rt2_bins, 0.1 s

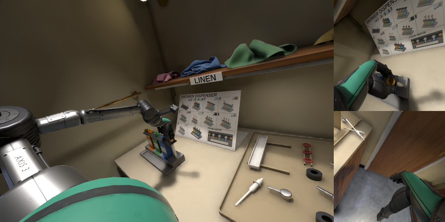R 447 -216 94, 0 0 -100, 100 1 0, 96, tips 15 -12 123, 21 106 124, 4 106 125, -13 107 122, -28 104 102. L 336 610 145, 0 -1 -100, -63 -78 1, 18, tips 14 -30 124, 24 -64 125, 6 -63 125, -10 -43 56, -22 -41 51. Base. Head 67 9. Camera 175 86 439, 32 91 -27, 88 -39 -27

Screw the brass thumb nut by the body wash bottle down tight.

0 128 128 128 128 128 128 0 128 128 128 128 128 128 128 128 128 128 128 128 128 128 128 128 128 128 129 128 94 246 128 128 128 128 128 128 128 128 128 128 128 128 128 128 128 128 128 128 128 128
